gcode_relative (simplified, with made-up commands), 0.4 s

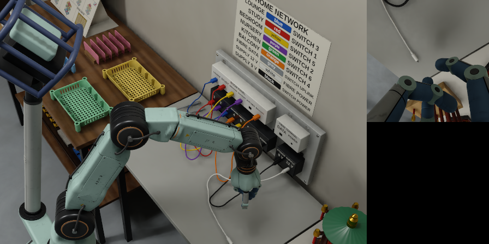R 446 -223 166, 2 -5 -100, 41 -91 5, 31, tips 0 28 102, 18 10 146, -18 10 146. Base. Camera -269 -919 1465, 40 59 -70, 83 -56 1

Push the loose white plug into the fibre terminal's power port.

G91 G1 X-46.2 Y-17.7 Z-30.9 A10.2 B4.3 C-20.0 S30.7
